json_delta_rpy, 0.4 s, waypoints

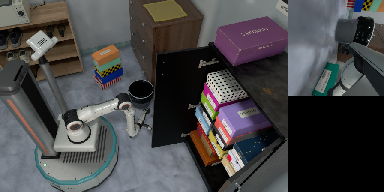R 608 319 74, 84 20 -51, -23 97 0, 136, tips 21 -43 158, 30 174 159, 5 175 159, -18 176 154, -41 171 126. Base. Camera 530 -848 1870, 0 64 -77, 100 0 0

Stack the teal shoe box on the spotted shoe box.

{"arm": {"position": {"x": 50.0, "y": 2.0, "z": -41.1}, "rotation": {"roll": -0.2, "pitch": -1.0, "yaw": -2.0}, "ring": {"ring_x": -0.1, "ring_y": -0.3, "ring_z": 0.7}}}
